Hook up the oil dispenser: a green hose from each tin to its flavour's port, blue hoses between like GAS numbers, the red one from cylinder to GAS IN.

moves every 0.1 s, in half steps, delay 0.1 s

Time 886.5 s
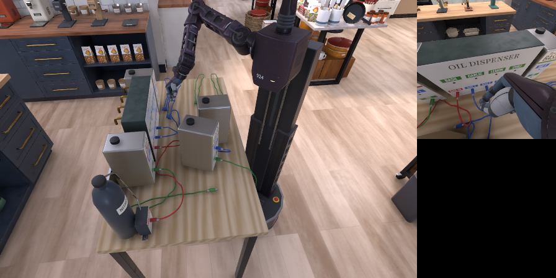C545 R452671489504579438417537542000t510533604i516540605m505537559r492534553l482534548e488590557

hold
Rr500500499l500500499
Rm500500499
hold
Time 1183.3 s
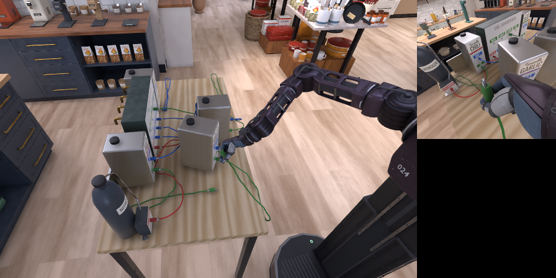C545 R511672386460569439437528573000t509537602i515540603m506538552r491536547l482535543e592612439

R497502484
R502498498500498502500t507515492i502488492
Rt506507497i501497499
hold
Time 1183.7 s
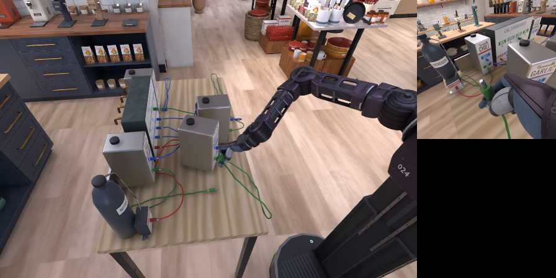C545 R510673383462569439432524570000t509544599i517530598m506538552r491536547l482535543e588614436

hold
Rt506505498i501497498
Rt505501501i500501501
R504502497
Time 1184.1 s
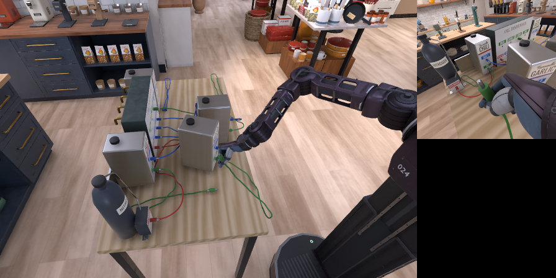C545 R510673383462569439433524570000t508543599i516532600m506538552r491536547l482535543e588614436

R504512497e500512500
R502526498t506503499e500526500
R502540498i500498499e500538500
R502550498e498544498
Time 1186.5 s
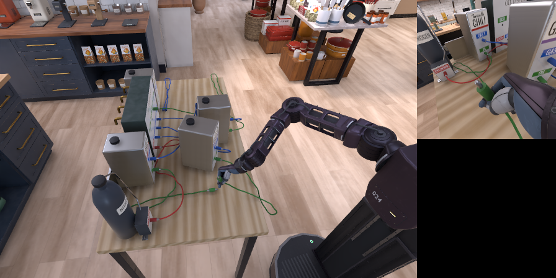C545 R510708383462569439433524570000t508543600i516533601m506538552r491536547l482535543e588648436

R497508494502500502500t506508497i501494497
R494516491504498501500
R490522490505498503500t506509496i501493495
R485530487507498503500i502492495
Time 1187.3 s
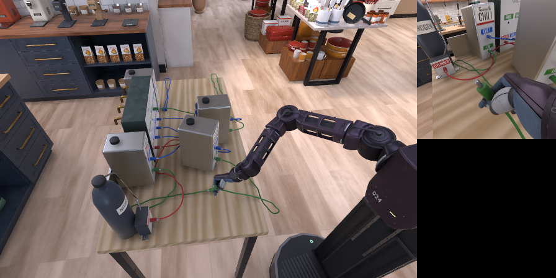C545 R505718379461572443430517570000t508544600i516532600m506538552r491536547l482535543e583654430

R473556477511504506500t507513493i502489493e472534448
R473554477513506506500t508515492i503487492
R473550477513508506500t508517491i503486491
R475546478511508504500e488548447
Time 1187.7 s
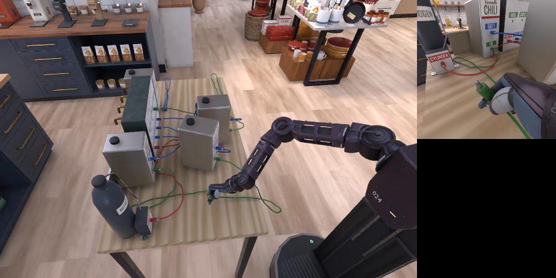C545 R498729375456575451432508573000t508545599i516530600m506538552r491536547l482535543e577661420

R481540483511510502500i503486490
R485532487509510502500
R488524488507508503500
R490518490505504503500
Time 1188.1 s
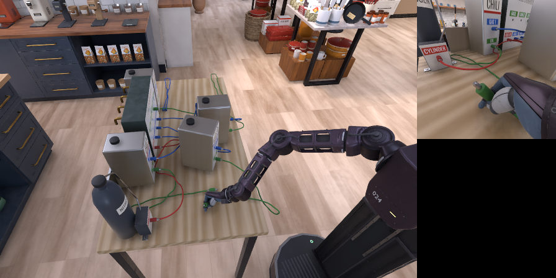C545 R494738372452577458436502577000t508546599i516530600m506538551r491536547l482535543e575669409

R495512493504504501500
hold
R502500498
hold
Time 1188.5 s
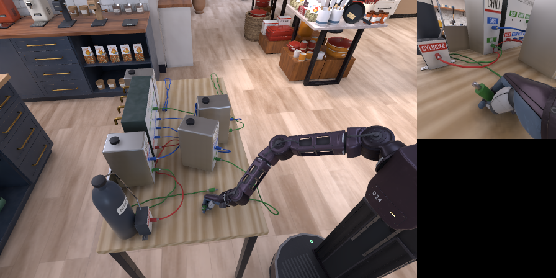C545 R493740371451578461438500579000t508546599i516530599m506538551r491536547l482535543e574671405

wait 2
R502496498t507513493i502490493m500500502r500500501
R502492500t506501499i500501500m500499504r500498502l500500501
Rt505477505i497526506m499498508r500499504l500499504
Rt504470505i496533505m499499507r500499505l501498504
Rt505471505i497536504m499500506r500499504l500499503
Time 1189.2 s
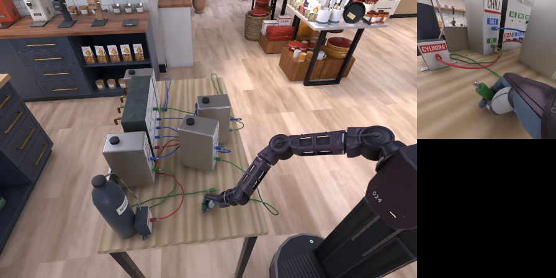C545 R493739371451578461438500579000t508543600i516534601m506537554r491535549l482535544e574671405

Rt504480503i496528501m500500507r500500502l500499502
Ri499508500m500499504r500500502
Ri500498500m500500502l500500501
Rr500500502l501500501
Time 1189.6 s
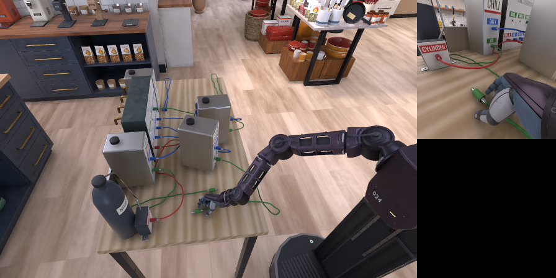C545 R492739371451578461438500579024t513516604i512569604m505536563r491534553l481533548e574671405

Ri500496501l501500501
hold
R502498498r500500501l500500501
Rl500500501
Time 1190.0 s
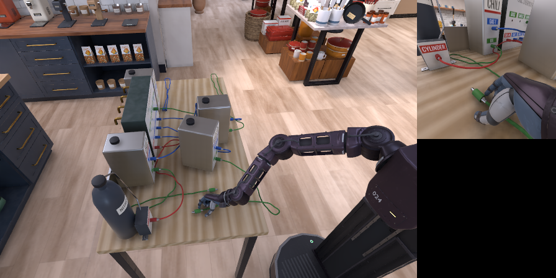C545 R492739371451578461438500579023t512515604i513564606m505537562r491534555l482533549e574671405

hold
hold
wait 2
R504498499
hold
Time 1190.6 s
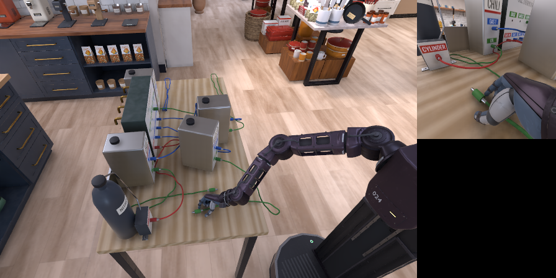C545 R492739371451578461438500579023t512515604i512564606m505537562r491534555l482533550e574671405

hold
hold
R500494498500510502500t500505500i500495500
R496490499500522502500
R489486496502538502500t500501500i500497500
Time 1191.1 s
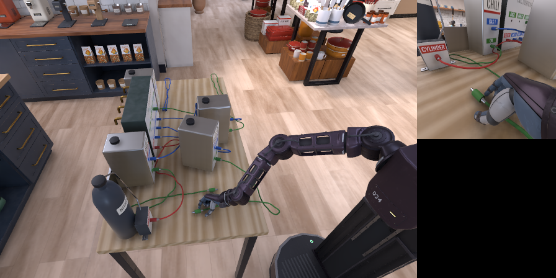C545 R492739371450578462440500580022t512516604i512563606m505537562r491534555l482533550e574671405

R485486495504550501500t501509499i501490498m500500499r500500499
R485492495505546503500t500501500i500499500m501500500r500499500
R491500496502534502500t500501500
R496510499500518502500m500500501
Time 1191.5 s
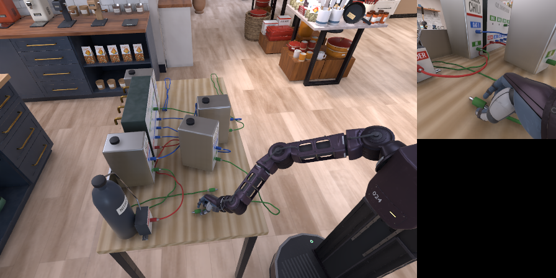C545 R489737371440578480465498594011t513522604i513555605m505537562r491534555l482533550e572673394

R500518500
R502518500
R504512497
hold
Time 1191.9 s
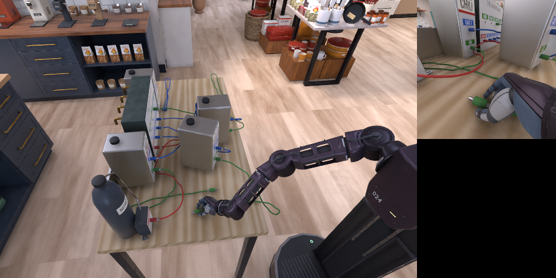C545 R488740371438577485473498596015t513520604i513559606m505537562r491533555l482533550e572676387

R502504498t499505500i500493499
hold
hold
Rt498504500i500495500
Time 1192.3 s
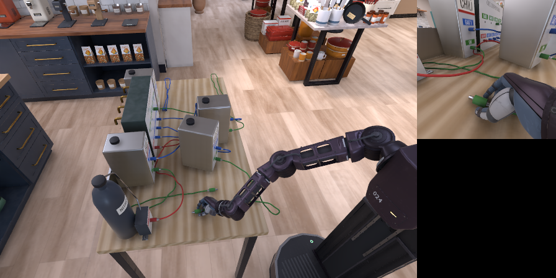C545 R488740371438577484473498596011t515523605i513555605m505537562r491533555l482533550e572676387

Rt498504500
Rt498505500i500498500
Rt499507498i501494498
Rt500518493i503484493m500500498r500501498l500500499
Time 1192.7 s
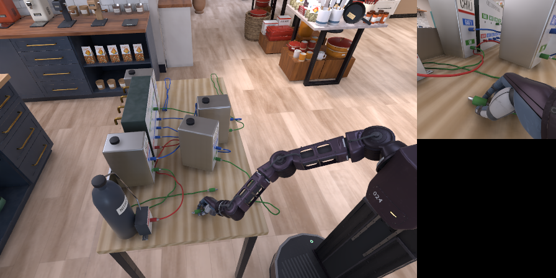C545 R488740371438577485473498596008t515524605i513552606m505537562r491533555l482533550e572676387

Rt501528488i505474487m500500497r500500497l500500498
Rt501529486i505473485l501500498
Ri505473486m500500497r500500498l501501498
R502498498t501529487m500500497r500500498l501501498
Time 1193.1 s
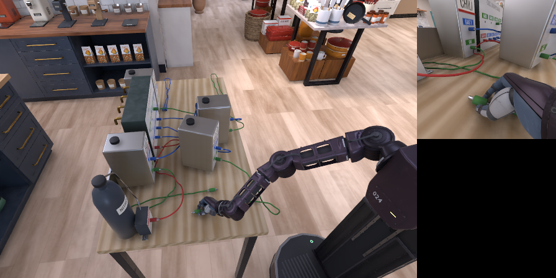C545 R488740371438577485473498596005t515526604i514550605m505537560r492534553l482533548e572676387

R502492500r500500498
R502482500t501528487m500500497r500500498l500500498e492484512
R502470500t501521492i504479491r500500498l500500498
R502454498t500513496i502487496m500500498r500500498
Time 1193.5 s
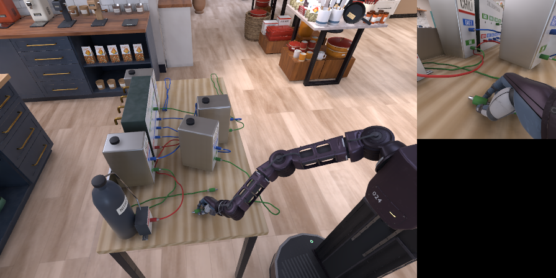C545 R488739371438577485473497596005t515527604i513551605m505537557r492534551l482534546e571675388

R504446499m500500498r500501498l500500498
R502450498m500500498r500501498
R502464498t500516494i503483493m500500498l500501499
R502478498t500514495i502485494m500501498r500501499l500501499
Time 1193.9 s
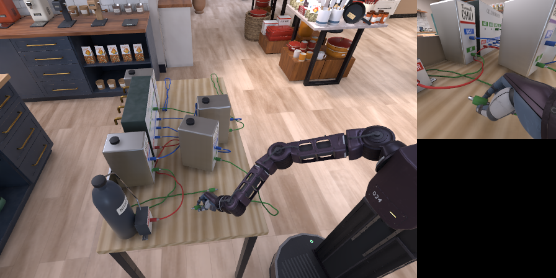C545 R489730371438577485473498596006t514526604i513551605m505537554r492534548l482534544e570670393

Rt500513496i502487495
R502496500r500501499
Rt501514496
R502498500
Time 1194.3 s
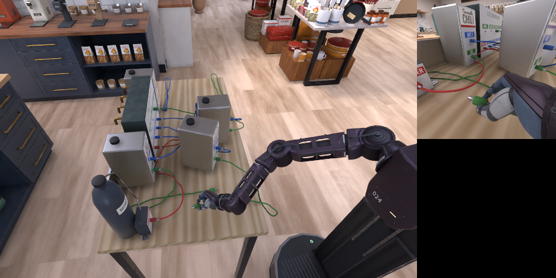C545 R488727371438577485473497596006t514526604i514551605m505538553r492535547l482535543e570669395

hold
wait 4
R502496498
R502488498e498488498
R502474498e498474498
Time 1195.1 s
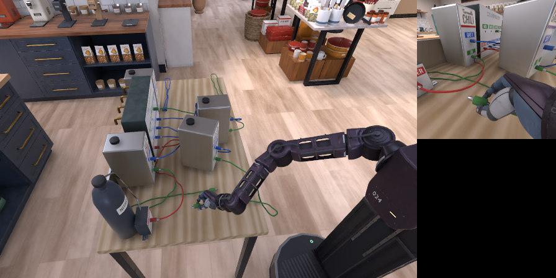C545 R488727371438577485473497596006t514526604i514551605m505538553r492535547l482535543e570669395

R502460500e500462500
R504448499e500452502
R504440499e499448504
R502442500e498448502
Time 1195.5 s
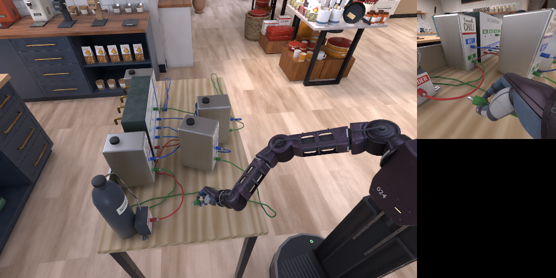C545 R488718371438577485473497596006t514526604i514551605m505538553r492535547l482535543e569662395

R502450500t502514495r500501500e500452500
R502452498e500452498
R504450497e500452498
R502448498e500452500
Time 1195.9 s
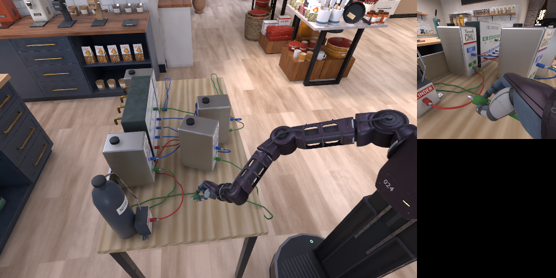C545 R488708371438577485473497596006t515526604i514551605m505538553r492536547l482535543e569651395

R502450500e500452500
R502452500e500452498
R504452499e500452500
R504454497e500454498
